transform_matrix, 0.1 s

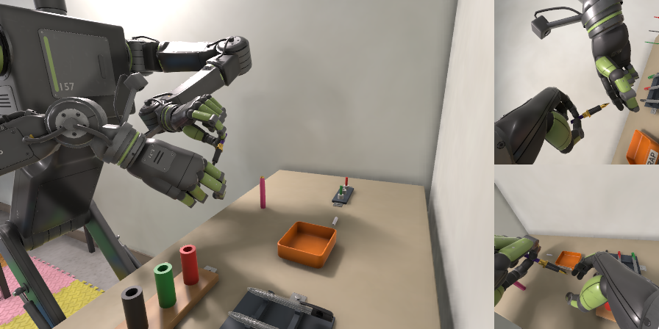R 484 -57 914, -6 70 -71, 100 2 -7, 34, tips 15 23 125, 23 71 125, 6 71 125, -10 41 66, -22 39 59. L 490 14 987, 84 17 -51, -52 52 -68, 0, tips 18 -37 107, 19 -53 109, 7 -46 63, -10 -44 55, -22 -42 51. Base. Camera 786 -435 1087, -47 84 -27, 88 48 -4
right matrix: 0.039 0.997 -0.062 0.484 0.712 0.016 0.702 -0.057 0.702 -0.072 -0.709 0.914; gripper: 0.034; thumb: 0.015 0.023 0.125; index: 0.023 0.071 0.125; middle: 0.006 0.071 0.125; ring: -0.010 0.041 0.066; little: -0.022 0.039 0.059
left matrix: -0.153 -0.519 0.841 0.490 -0.834 0.524 0.172 0.014 -0.530 -0.675 -0.513 0.987; gripper: 0.000; thumb: 0.018 -0.037 0.107; index: 0.019 -0.053 0.109; middle: 0.007 -0.046 0.063; ring: -0.010 -0.044 0.055; little: -0.022 -0.042 0.051
base: 0.000 0.000 0.000

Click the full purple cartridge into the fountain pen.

right matrix: -0.080 0.993 -0.083 0.481 0.803 0.114 0.585 -0.056 0.590 -0.020 -0.807 0.905; index: 0.023 0.072 0.125; ring: -0.010 0.041 0.065; little: -0.021 0.039 0.059
left matrix: -0.136 -0.495 0.859 0.482 -0.878 0.461 0.127 0.021 -0.459 -0.737 -0.497 0.971; thumb: 0.019 -0.047 0.102; index: 0.022 -0.041 0.100; ring: -0.010 -0.043 0.056
